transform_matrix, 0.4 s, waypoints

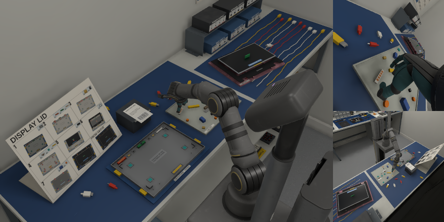R 554 -255 36, 0 0 -100, 28 -96 0, 32, tips 13 9 92, 12 70 93, 6 36 62. Base. Camera -203 731 1169, 48 -55 -68, -76 -65 0
matrix: 0.960 0.282 -0.002 0.554 0.282 -0.960 0.001 -0.255 -0.001 -0.002 -1.000 0.036; gripper: 0.032; thumb: 0.013 0.009 0.092; index: 0.012 0.070 0.093; middle: 0.006 0.036 0.062
base: 0.000 0.000 0.000

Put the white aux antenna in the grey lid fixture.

matrix: 0.957 0.290 0.002 0.557 0.290 -0.957 0.001 -0.255 0.002 -0.001 -1.000 0.004; gripper: 0.033; thumb: 0.013 0.008 0.091
